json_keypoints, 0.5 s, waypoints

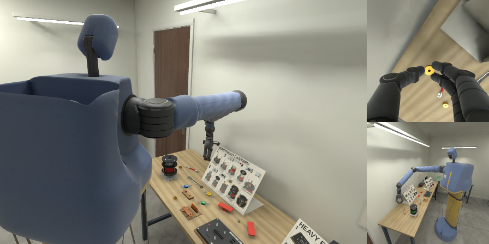R 926 -376 957, 9 -1 -100, -98 18 -9, 14, tips 0 -18 176, 15 18 177, -15 18 177. Base. Camera -627 -501 1780, 92 21 -32, 23 -97 3
{"arm": {"points": [914.8, -374.0, 1076.7, 942.4, -378.8, 958.8, 909.5, -372.8, 955.6], "thumb": [0.0, -18.3, 175.7], "index": [15.2, 17.7, 177.2], "middle": [-15.2, 17.9, 177.2]}, "base": [0.0, 0.0, 0.000]}

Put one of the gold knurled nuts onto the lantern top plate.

{"arm": {"points": [855.2, -295.6, 1139.4, 901.9, -292.0, 1028.4, 885.8, -303.1, 1023.2], "thumb": [0.0, -12.2, 173.6], "index": [15.2, 12.4, 175.5], "middle": [-15.2, 12.7, 175.5]}}
